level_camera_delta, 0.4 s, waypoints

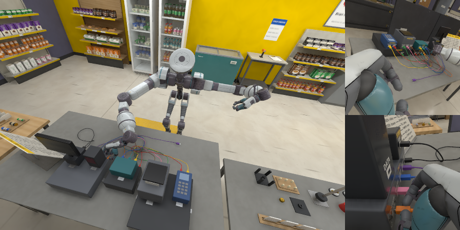R -417 986 534, -23 79 -57, -94 -2 35, 0, tips 22 48 132, 26 76 135, 8 55 79. L 584 666 901, -68 64 35, 45 -1 89, 10, tips 24 -37 133, 26 -80 135, 9 -54 93. Base. Camera 1013, 6 67 74, 100 -9 0

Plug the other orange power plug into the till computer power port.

R499502489500500500500t506521487i504479488m500500500 L500500499500500500501t499500500i500500500m500500500 B500500500
